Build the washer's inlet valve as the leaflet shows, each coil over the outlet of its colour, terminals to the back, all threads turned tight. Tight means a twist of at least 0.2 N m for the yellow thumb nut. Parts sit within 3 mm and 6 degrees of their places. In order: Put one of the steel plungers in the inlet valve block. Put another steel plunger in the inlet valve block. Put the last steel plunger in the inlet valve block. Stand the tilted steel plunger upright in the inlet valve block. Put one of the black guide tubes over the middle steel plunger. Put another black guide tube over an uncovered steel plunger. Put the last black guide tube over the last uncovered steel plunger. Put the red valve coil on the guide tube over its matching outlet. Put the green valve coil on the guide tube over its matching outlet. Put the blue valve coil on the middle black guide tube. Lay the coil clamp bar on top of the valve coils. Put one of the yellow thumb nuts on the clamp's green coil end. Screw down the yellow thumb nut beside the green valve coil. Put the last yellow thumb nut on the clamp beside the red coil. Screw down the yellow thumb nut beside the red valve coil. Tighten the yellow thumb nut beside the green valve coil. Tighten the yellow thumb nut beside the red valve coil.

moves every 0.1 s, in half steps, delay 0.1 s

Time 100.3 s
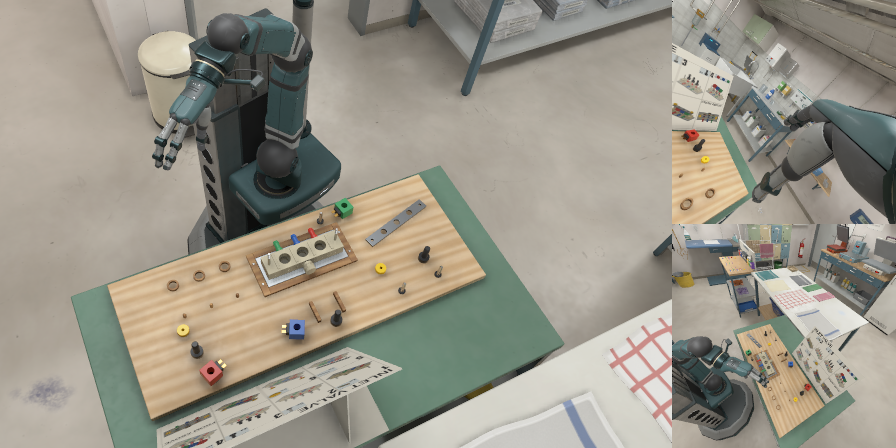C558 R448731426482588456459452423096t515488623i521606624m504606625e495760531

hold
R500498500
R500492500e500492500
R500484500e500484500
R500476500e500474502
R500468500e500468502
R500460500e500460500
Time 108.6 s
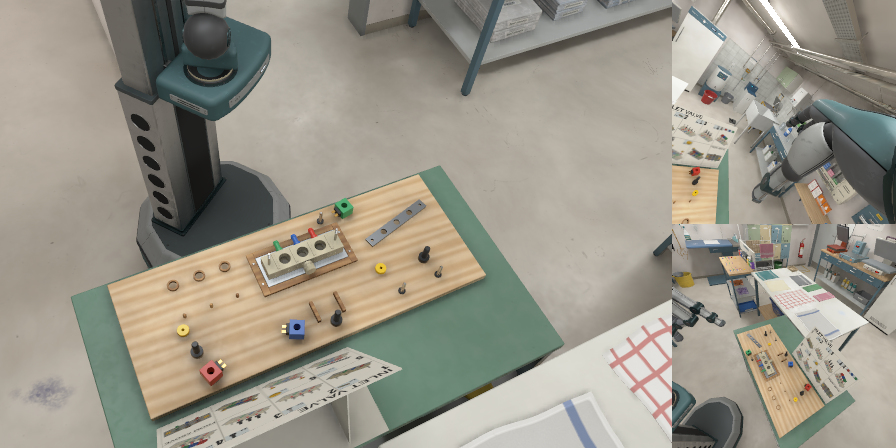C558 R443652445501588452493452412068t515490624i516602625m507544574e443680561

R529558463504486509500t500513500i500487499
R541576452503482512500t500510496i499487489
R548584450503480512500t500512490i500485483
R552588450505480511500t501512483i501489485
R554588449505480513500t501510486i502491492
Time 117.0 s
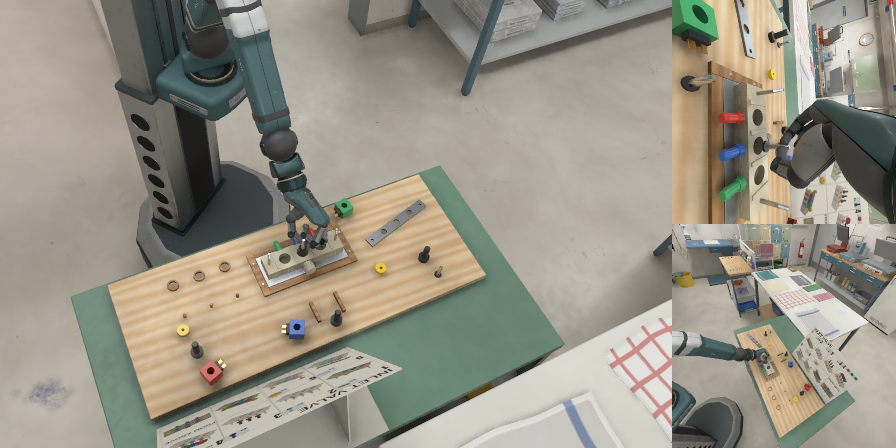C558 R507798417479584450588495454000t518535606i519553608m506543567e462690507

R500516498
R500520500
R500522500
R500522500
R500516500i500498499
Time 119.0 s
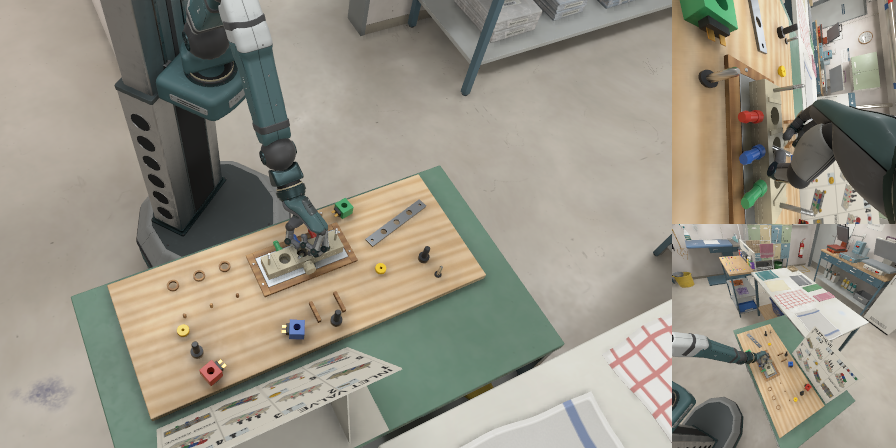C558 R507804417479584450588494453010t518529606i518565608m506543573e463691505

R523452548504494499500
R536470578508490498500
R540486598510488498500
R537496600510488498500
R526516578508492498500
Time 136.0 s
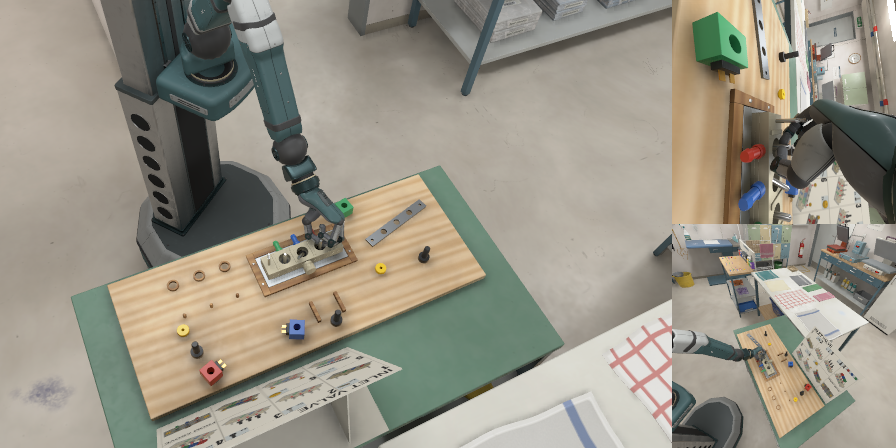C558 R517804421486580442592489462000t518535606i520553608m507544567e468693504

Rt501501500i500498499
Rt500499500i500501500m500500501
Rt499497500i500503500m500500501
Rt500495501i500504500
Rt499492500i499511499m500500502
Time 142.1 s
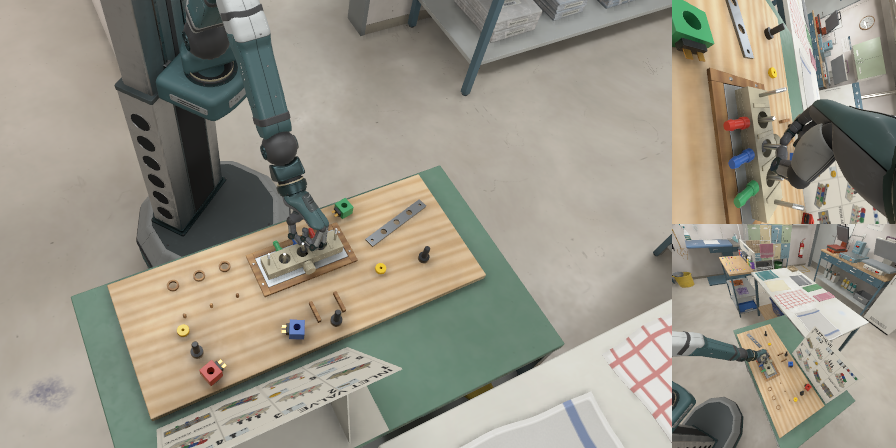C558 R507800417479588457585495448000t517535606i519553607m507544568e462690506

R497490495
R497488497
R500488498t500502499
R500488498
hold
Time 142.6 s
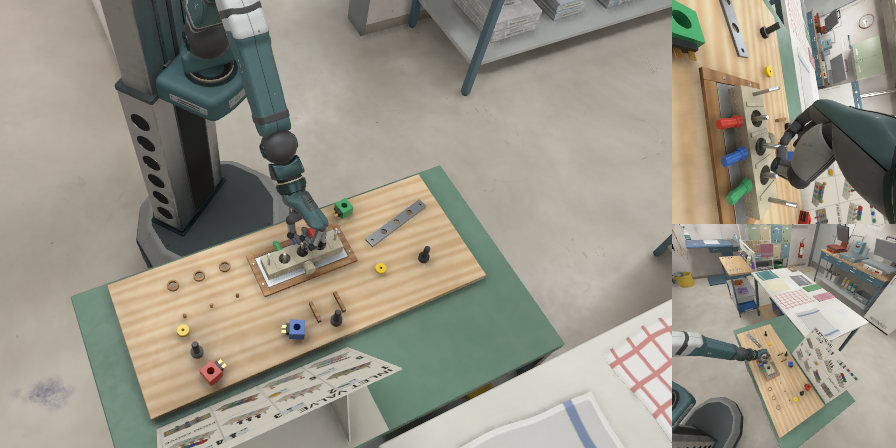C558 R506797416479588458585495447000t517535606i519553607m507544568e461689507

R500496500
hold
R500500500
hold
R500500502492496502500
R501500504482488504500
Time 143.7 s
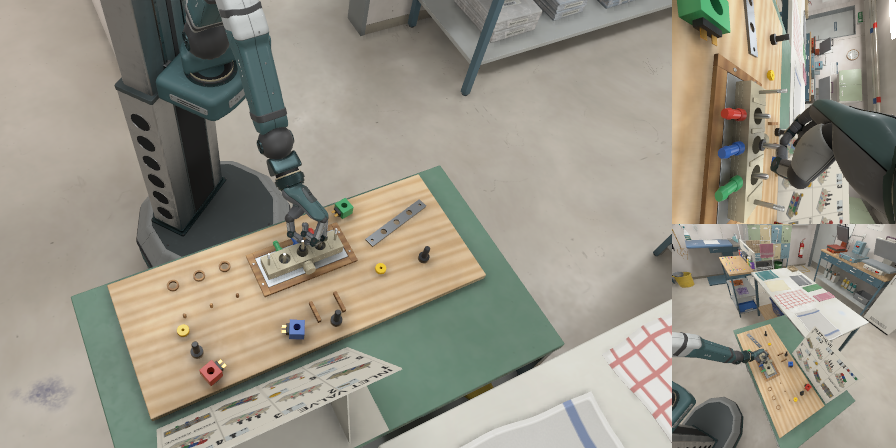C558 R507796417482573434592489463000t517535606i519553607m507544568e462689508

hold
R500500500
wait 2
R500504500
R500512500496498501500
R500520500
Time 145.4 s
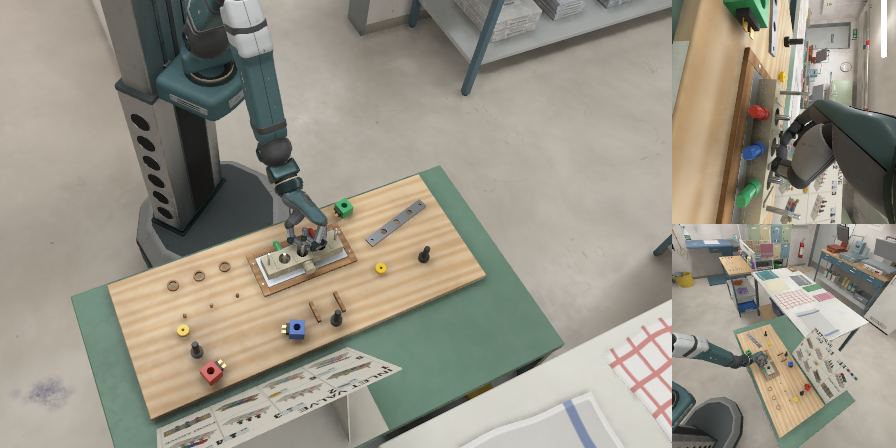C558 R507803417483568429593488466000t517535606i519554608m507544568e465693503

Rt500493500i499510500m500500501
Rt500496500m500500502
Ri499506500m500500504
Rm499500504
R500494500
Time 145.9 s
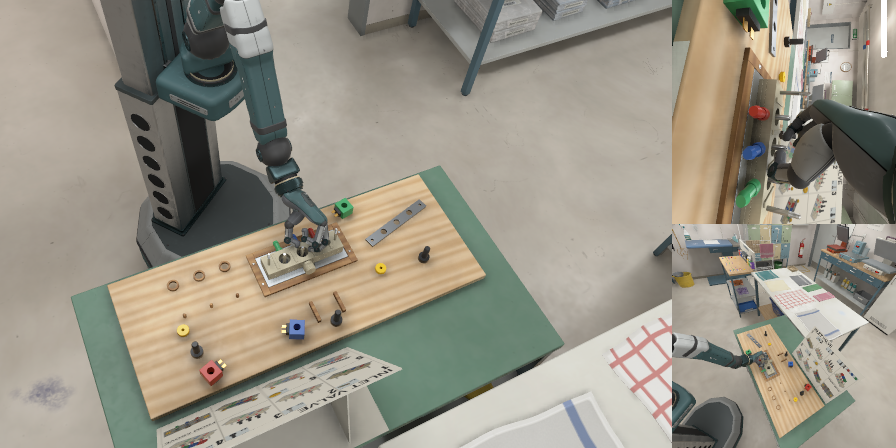C558 R507803417483568429593488466010t517529606i518564607m507544571e465693503

R502476498502502500500m500500502
R506460489508504498500
R515458468518508498500m500500501
R524466452528510498500
R526478451531512499500
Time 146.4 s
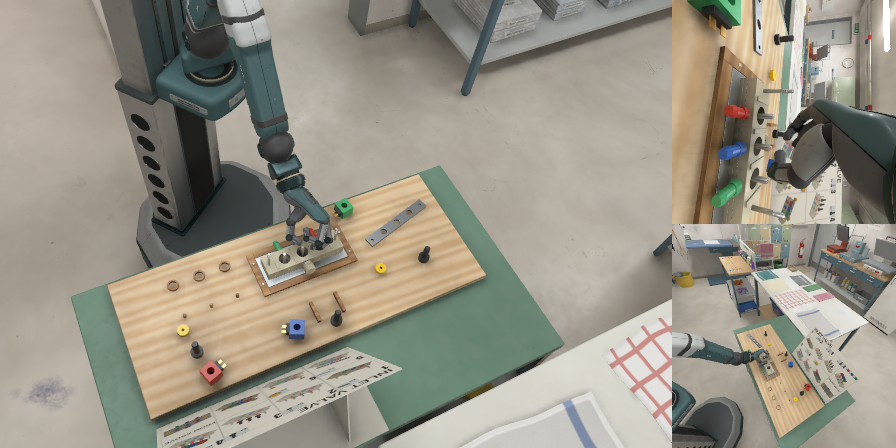C558 R509796413481575436592490462010t517529606i518564607m506543574e463691505

R520486463524510499500
R512492481
hold
R502500500500500500500
R500500500
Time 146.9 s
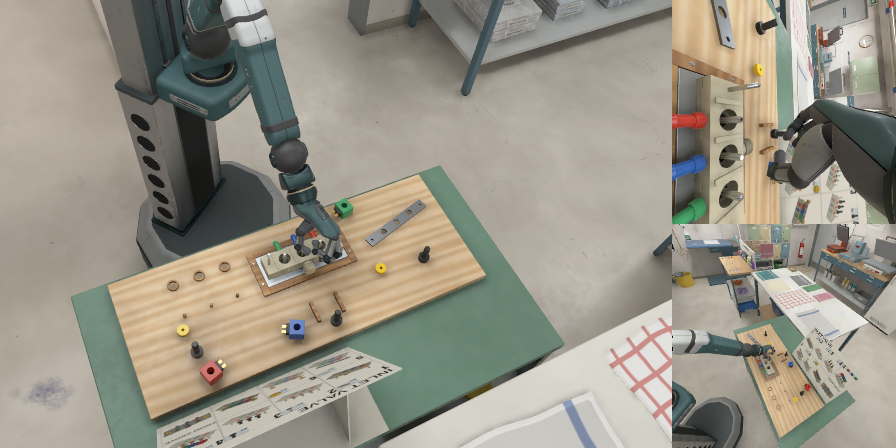C558 R512794407478583448589496455010t517529606i518564607m506543574e464692503

hold
Ri500501501
Rt501497505i499506508
Rt501484516i497520517
Rt502470518i498533515
Rt498466510i499532506
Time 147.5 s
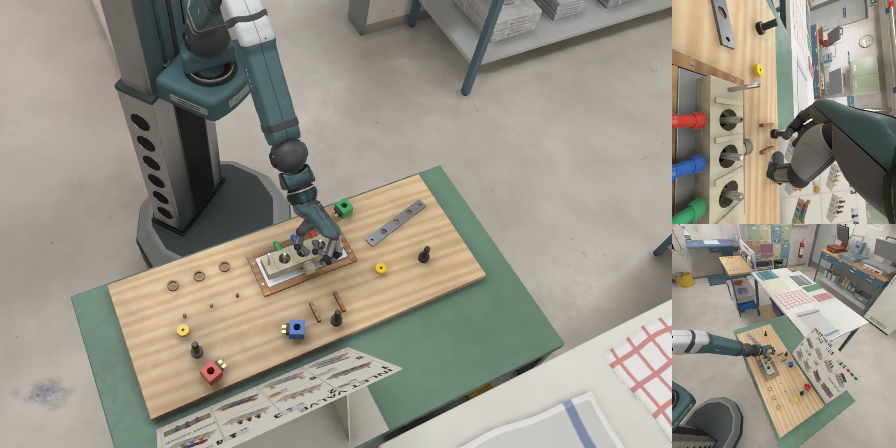C558 R512794407478583448589496455027t518519618i515579622m506543574e464692503

Rt498475501
Rt497487498i500508498
hold
Ri500501500
hold
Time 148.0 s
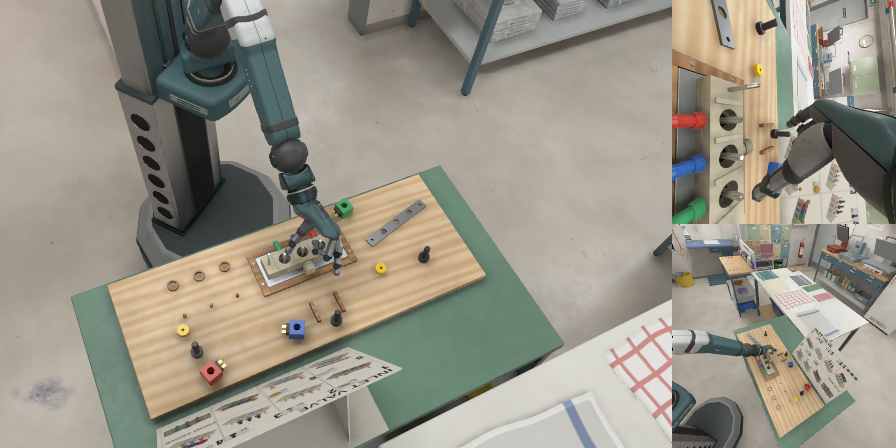C558 R512794407478583448589496455072t515488623i515606623m506543574e464692503

hold
R510490481t500504501i500497501
R522484460t500517502i500488502
R535486437
R544492421502500500500t500513500i500487500
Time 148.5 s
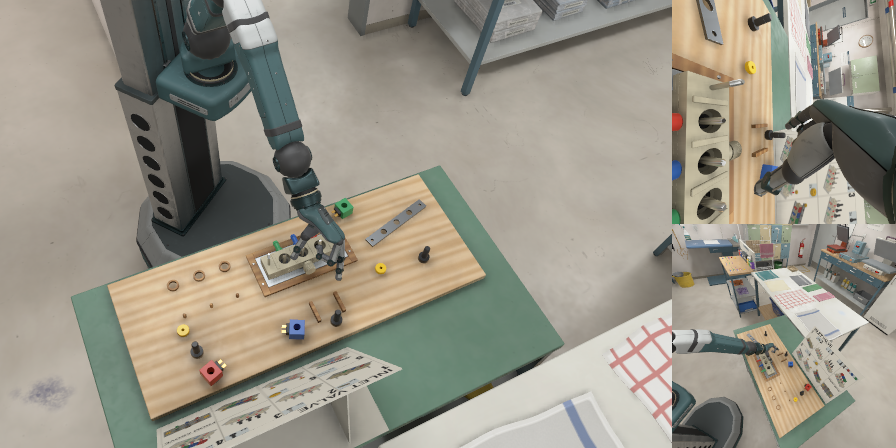C558 R516791399478583449589496455053t515501625i515595626m506543574e466695499

R548494413t500510500i500489500
R549496417t500512500i500489500
R538506438500500498500t500513500i500488500
R524516460t500510500i500489500
R512514481t500509500i500488500
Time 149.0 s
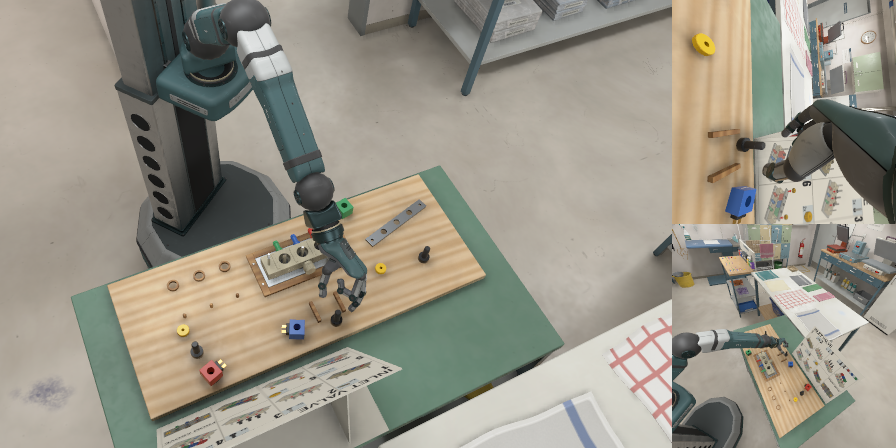C558 R526792381478584450589496455027t515518625i515577626m506543574e473708487

R505506495t500499500i500498500
Rt500500499i500498499m500500498
Rt500500499i500498500m500501500
Rt500503500i500496500m500500499
Rt500502500m500500499
Rt500503500m500500501
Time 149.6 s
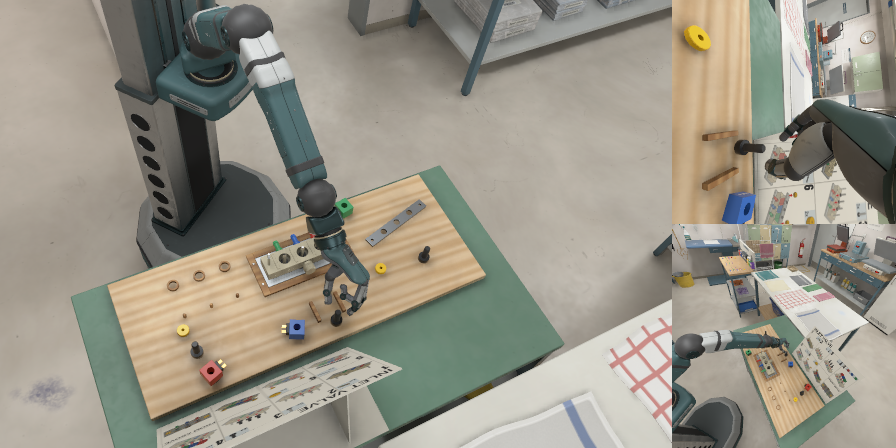C558 R527793381479584449589496455020t515522624i515570625m506544573e473709487

Rt500501500i500498500m500500501
R500510500t500502500i500499500
R500526500t500503499i500496499
R500538500t500499500i500499500m500500501
R500540498t499500500i500501500
R500530500
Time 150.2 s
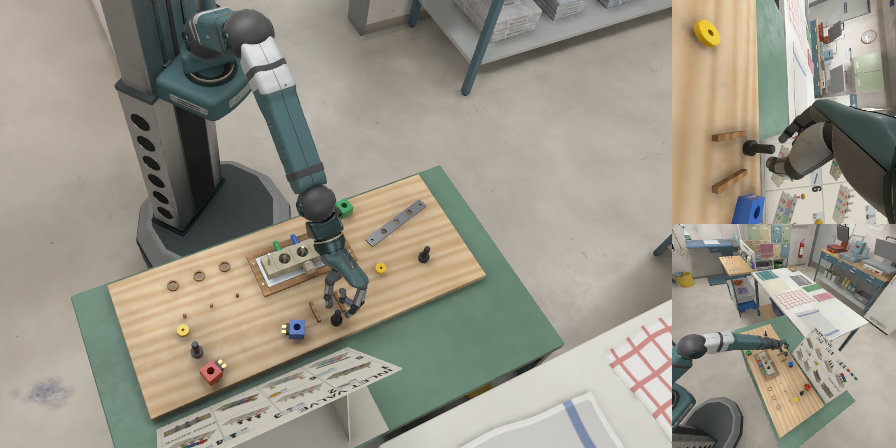C558 R527800380479584449589496455017t515524624i515568625m506543574e474712485

R500516500
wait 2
Rt500504500i499496500
hold
Rt500504500i500495500
Rt500503500i500495500
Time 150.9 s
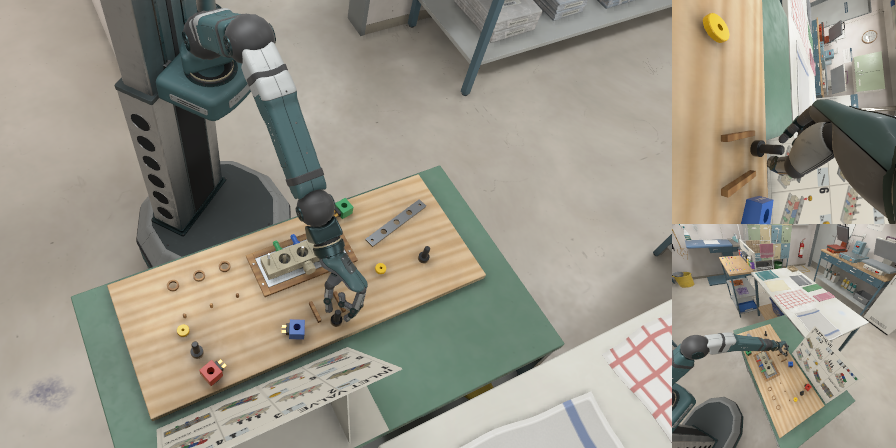C558 R527802380479584449589496455013t515527624i515566625m506543574e475712484

Rt500503500i500495500
Rt500503500i500495500
Rt500503500i501495500
Rt500503500i501495500
Rt500503500i501495500
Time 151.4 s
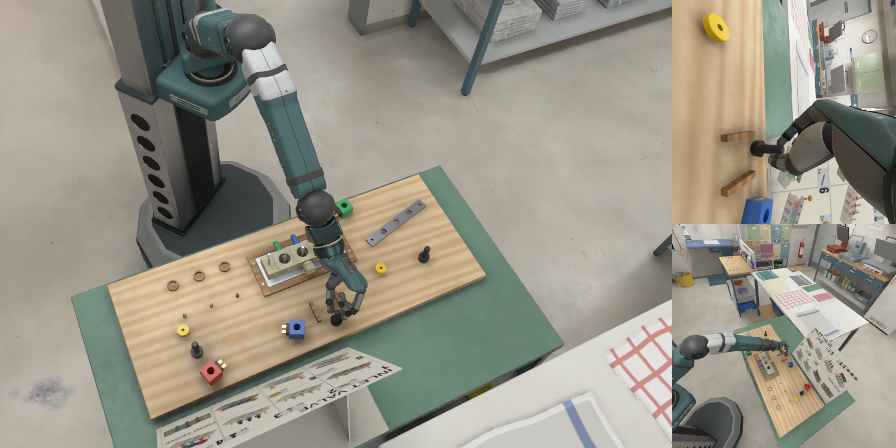C558 R527802380479584449589496455005t515531624i516559626m506543574e475712484

Rt500499500i500498499
Rt500504499i500495498m500500499
Rt501509498i501492497m500500497
Rt501511497i501491497
Rm500500497
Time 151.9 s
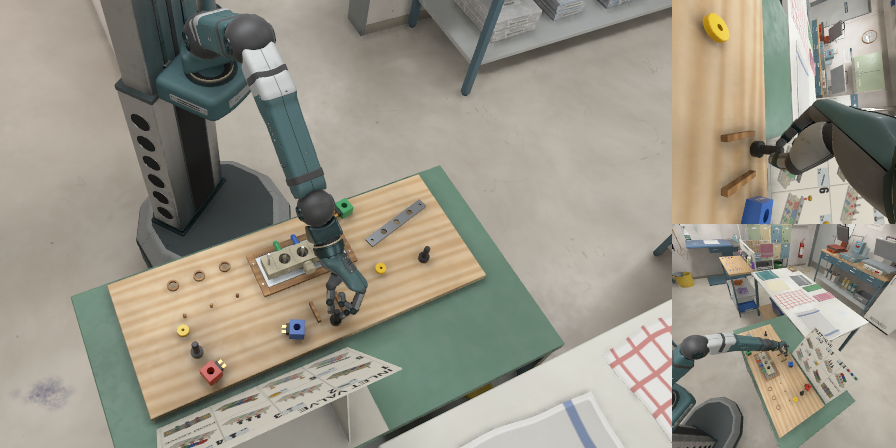C558 R527802380479584449589496455003t515532624i516556625m506544573e475712484

Rt501511497i501491497m500500497
Rt501510497m500500497
Rm500500497
hold
Ri502490497m500500497
R496488509
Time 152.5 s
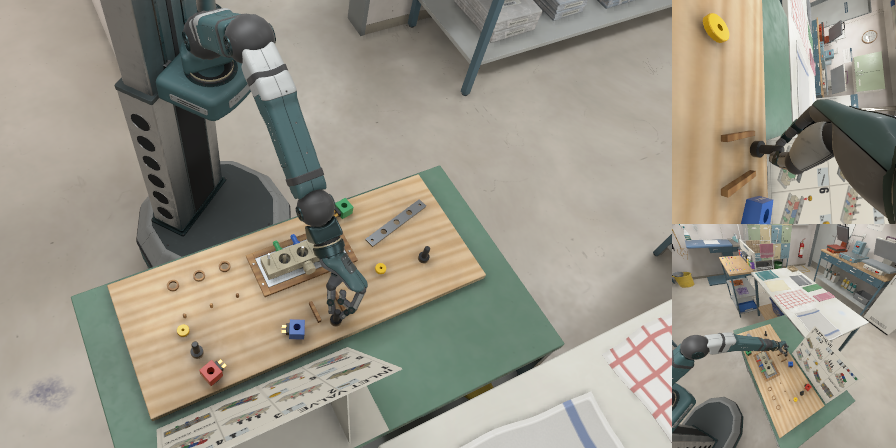C558 R527802380479584449589496455002t515533624i516557625m506544567e475712484

R487470525m500500497
R476458548
R463458574m500500497
R454462588
R449464595
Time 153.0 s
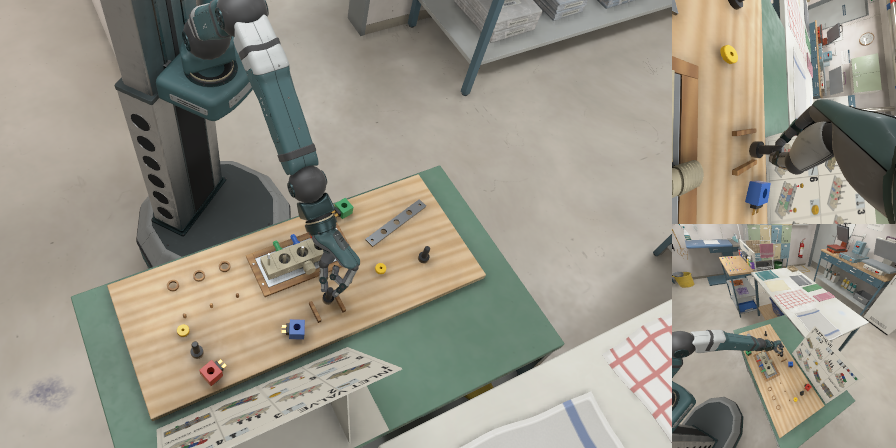C558 R520793395479583449589495455002t515533624i517557626m506544563e469699496

R449466595
R449466593
R457476581
R467492563
R480504537
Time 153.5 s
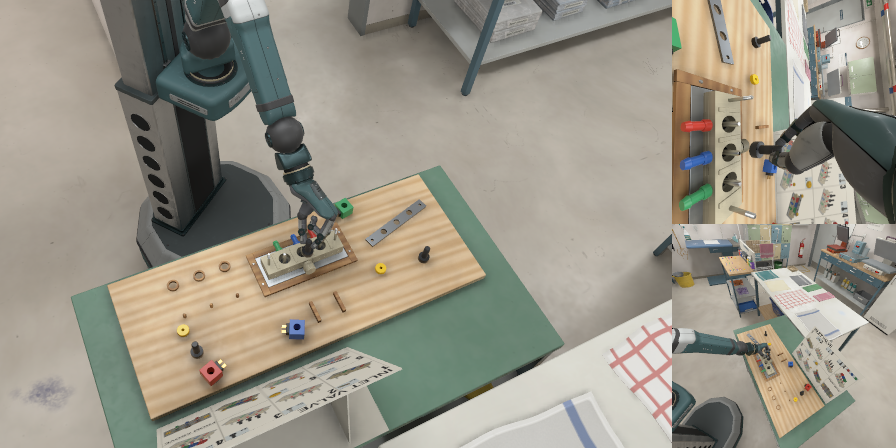C558 R509786417479583449589495456002t515533624i517557626m506544563e459686513

R489504515
hold
hold
Rt502510497m500501500
R500504500498500498500
R498512502490500494500
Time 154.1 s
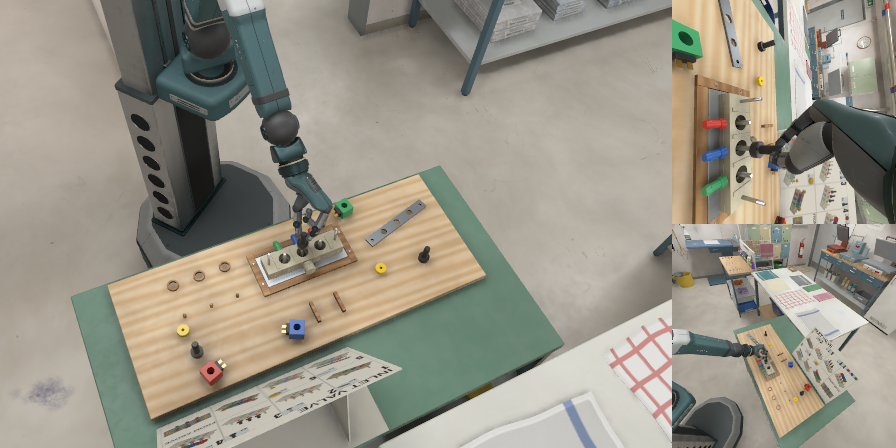C558 R508786419479584449589495455003t515533624i517557626m506545563e458685515

R498520502488500492500
R500526500
R500530498
R500532500
R500530500
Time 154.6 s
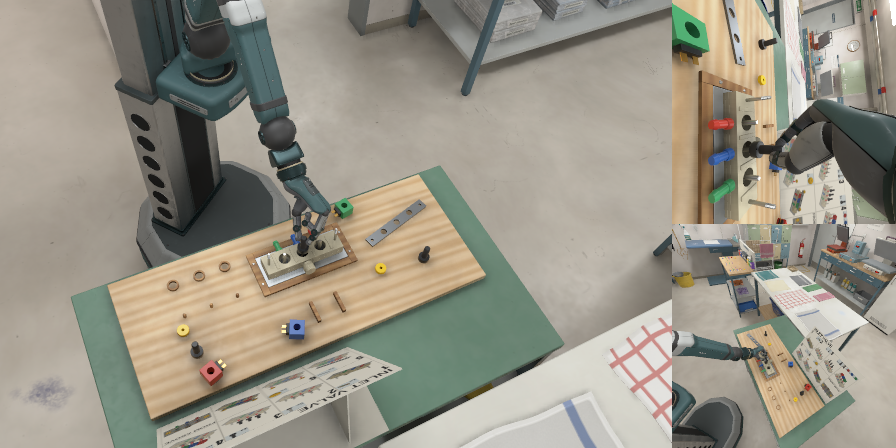C558 R507792419482581445589490456003t515533624i517557626m507545563e460687511

R500526500
R500518500
hold
hold
Rt502507498i500492497
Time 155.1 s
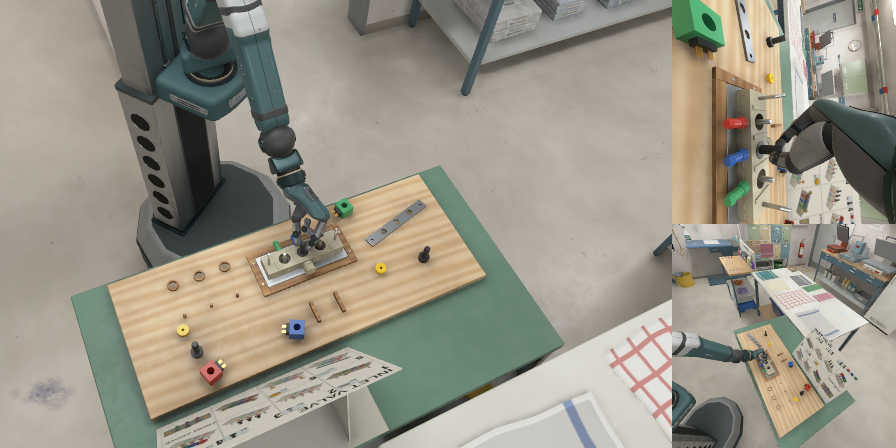C558 R507797419482581444589489456003t515533624i517557626m507545563e462689509

Rt501502499i500497499
Rt500499500i500501500
Rt500497500i500503500
Rt500495500i500505500
Rt501491500i500512499m500498503
Rt500495501i499509500m500497505
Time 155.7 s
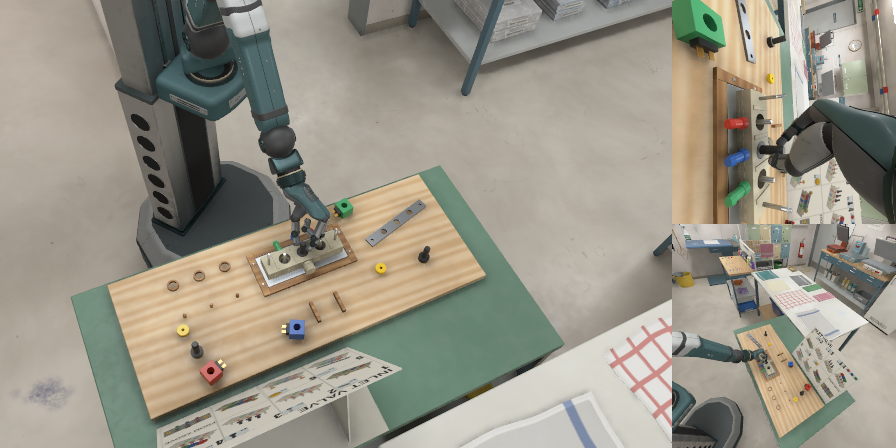C558 R507797419482581445589490456012t515527624i516563625m507544564e462689509

Rt500498500m500499507
R500496500t500501500m500500506
R502472500m500502504
R510448498t500499500m500501504
R532442495500494500500m500500502
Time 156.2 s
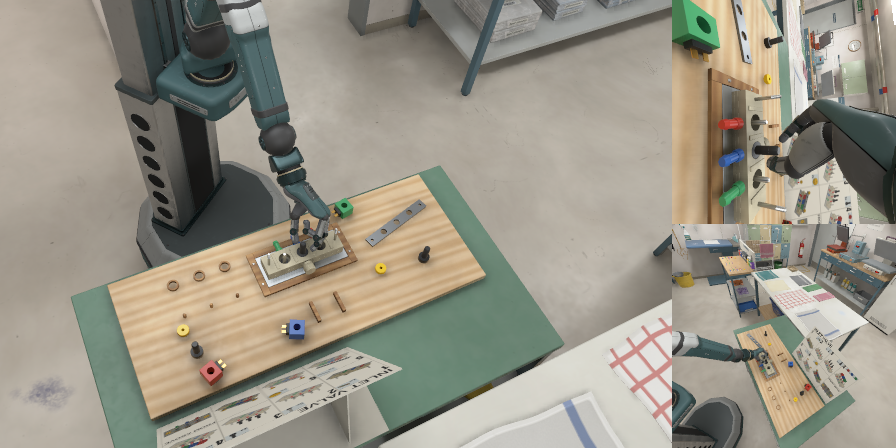C558 R508792419482581445589489456016t515525624i515569626m507544572e460687512

R559456491502490502500m500500502
R587478487502486502500
R604498489502484502500
R613508493502484502500
R616508499502484502500
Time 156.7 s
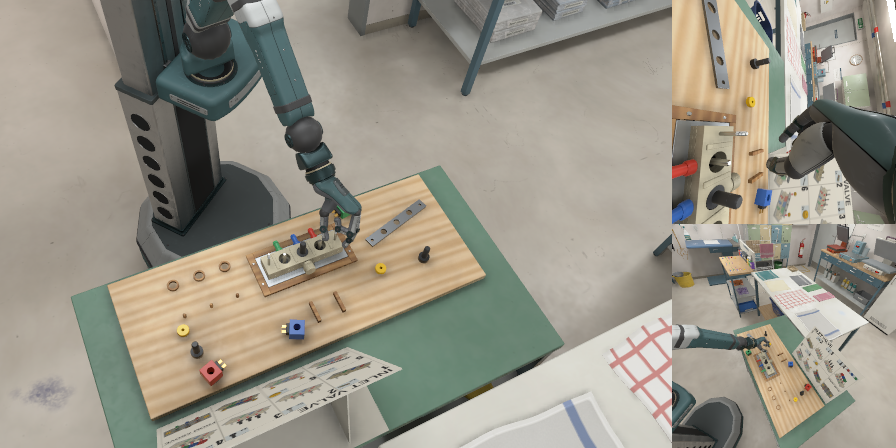C558 R530787416487582444594492466017t515524624i515569626m507544574e467690509

R616508505502484502500
R617508511502484502500
R616508515502484502500
R615508520502484502500
R612508524502484502500
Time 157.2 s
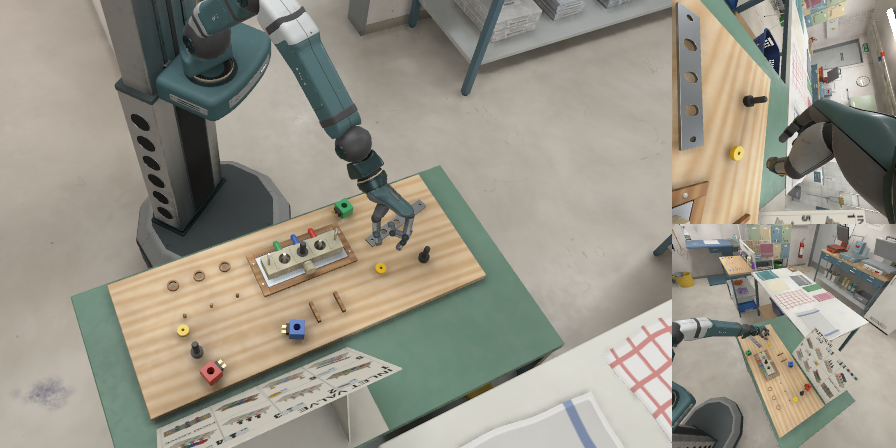C558 R560789418493584446598495480017t515524624i515569626m507544574e481700504

R606510526500484502500
R583518523500488500500
R557524516500492500500
R529518510
hold
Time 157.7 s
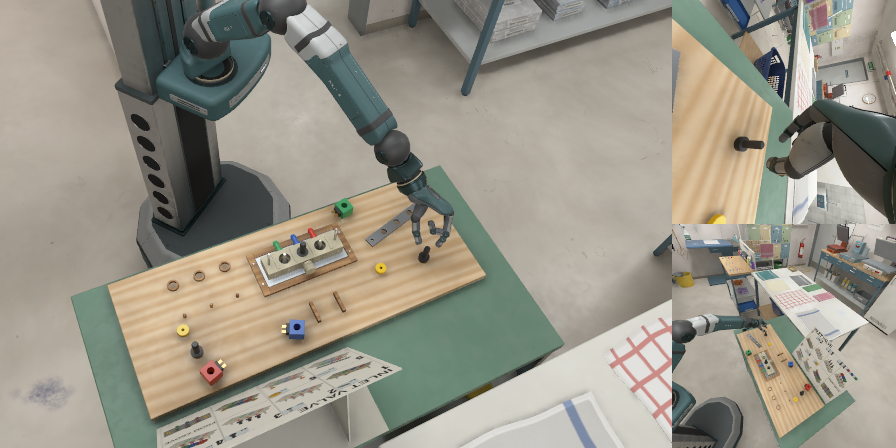C558 R578793422497584446599497489017t515524624i515569626m507544574e491708502

R501498504500500498500
R500498502
R500504500
R500518500
R500532502
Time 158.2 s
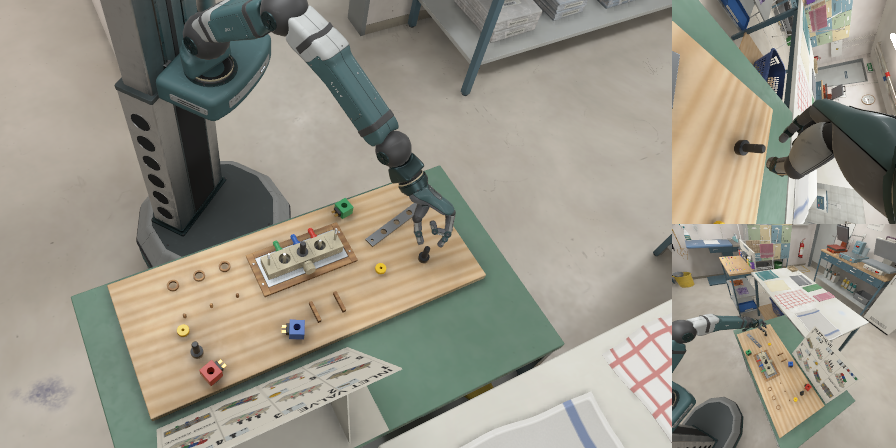C558 R578794422498584446599496489017t515524624i515569626m507544574e491708502

R500538502
R500536502
R498522500
R500508500
hold
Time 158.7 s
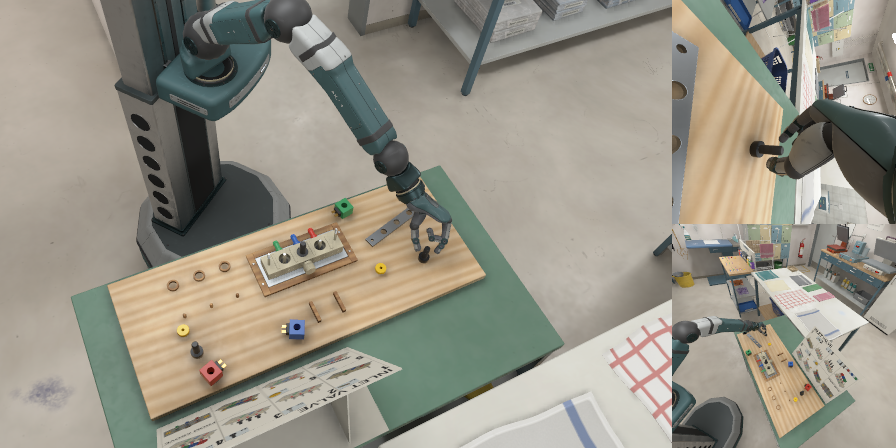C558 R579801423498584446599496489017t515524624i515569626m507544574e493711500

Rt500504500i500494500
hold
Rt500504500i500494500
Rt500504500i500494500
Ri501494500
Rt500503500i501494500
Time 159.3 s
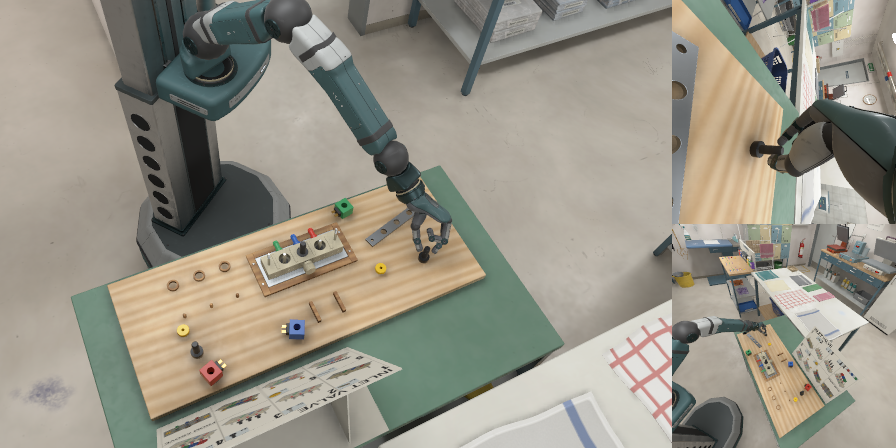C558 R579801423498584446599496489008t515530624i515561626m507544574e493711500

Rt500504500i501494500
Rt500504500i501494500
Rt500502499i500496498
Rt501506498i501492496m500500498
Rt501511496i502490495m500500497
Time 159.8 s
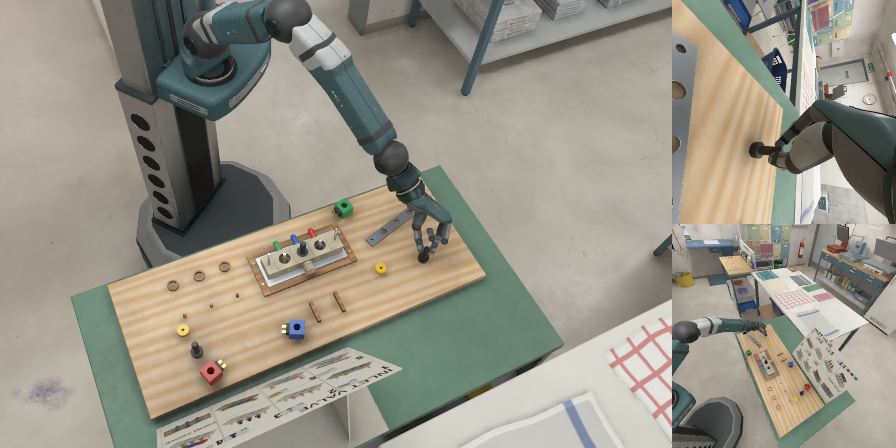C558 R579801423498584446599496489004t515530624i516556626m507544574e493711500

Rt501511497m500500497
Rt501511497m500500497
Ri501490497m500500497
Rm500500497
hold
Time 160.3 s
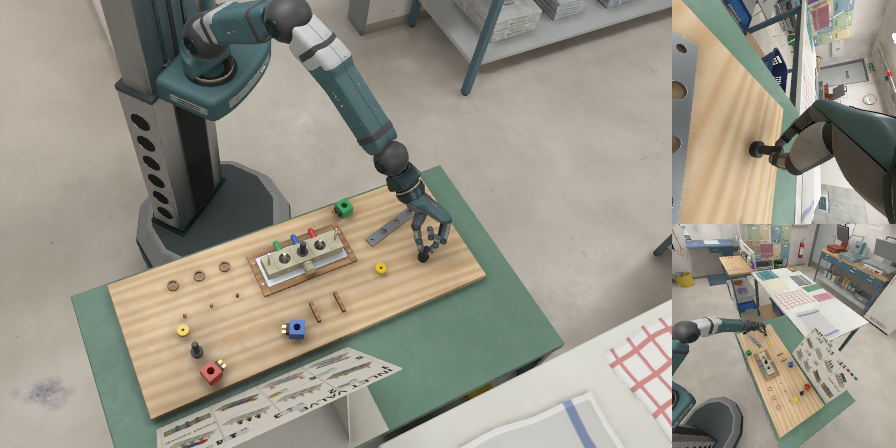C558 R579801423498584446599496489003t515532624i516556625m507544569e493711500

Rm500500497
R496496501
R479480498500502500500
R457460493500506500500m500500497
R428452489500510500500
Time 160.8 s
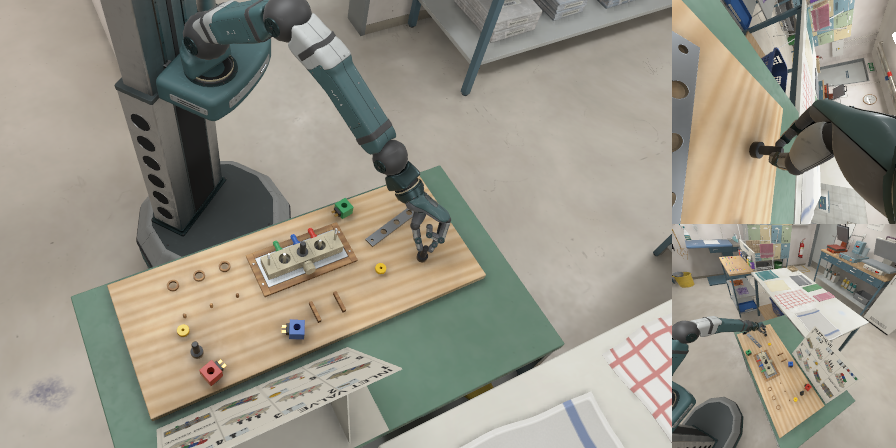C558 R576799422497584446599496488003t515532624i516556626m507544566e490707502

R405458488500512500500
R391460489500514500500
R390460492500514500500m500501499
R389458496502516502500
R389458500502516502500
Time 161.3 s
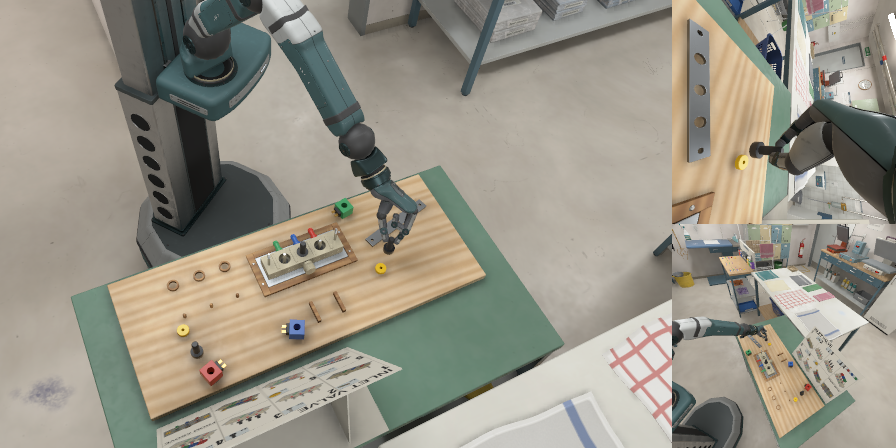C558 R551788421492584446597495477003t515532624i516556626m507545563e475694508

R388458502500514502500
R389462506500514502500
R396476511500514500500
R408498512500514500500
R440528507
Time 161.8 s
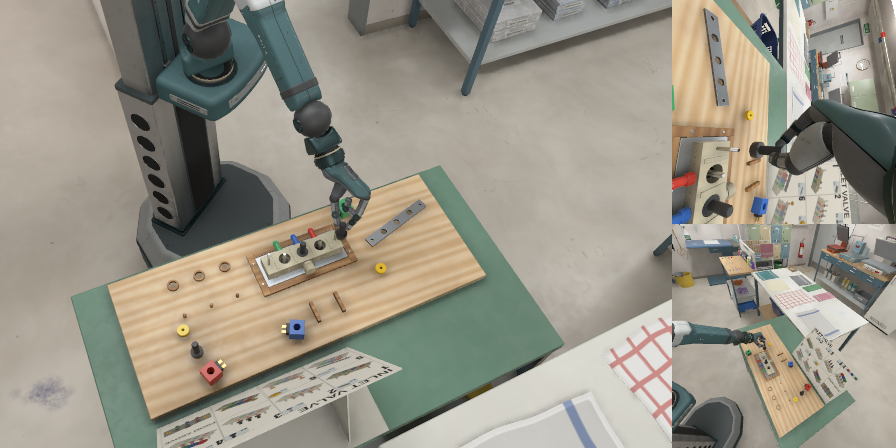C558 R524779423485584448593495465004t515532624i516556626m507545563e460685518

R471548500500504502500
R489538496
R496514499
R498500500
hold
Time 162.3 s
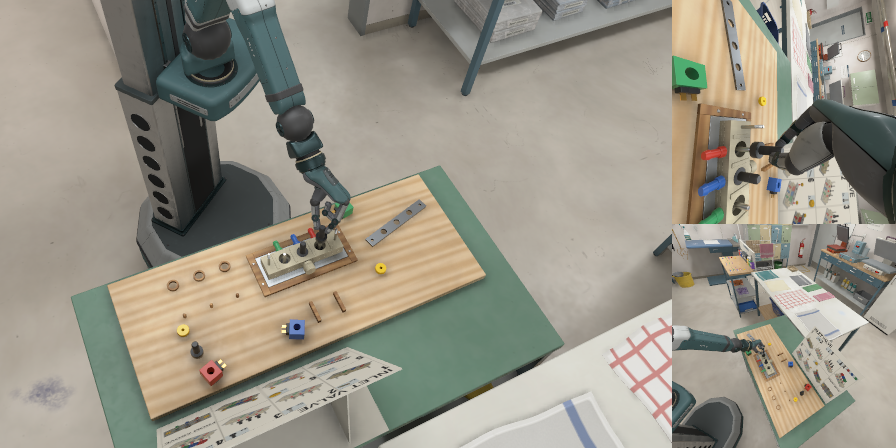C558 R518786424483584448593495462004t515532624i516556626m507545563e461686516

hold
hold
R500508500496498499500
R500518502491498498500
R500526502
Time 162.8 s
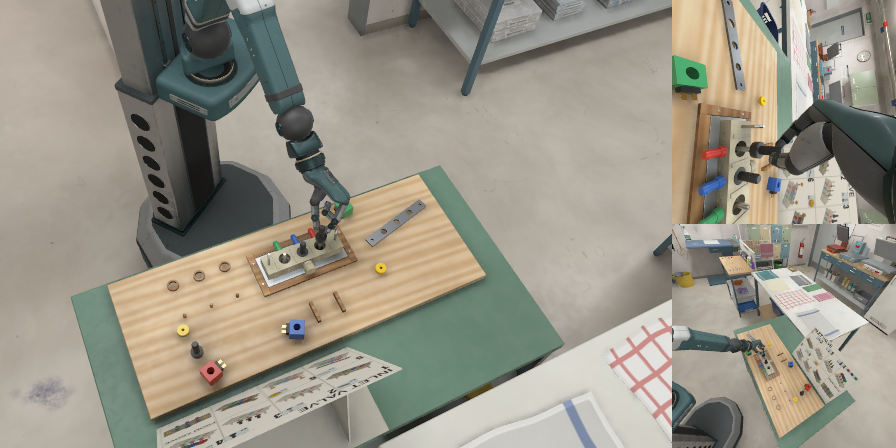C558 R518787424484583447593495463004t515532624i516556626m507545563e461686515

R500528502
R500528500
R500530500
R500526500
R500522500
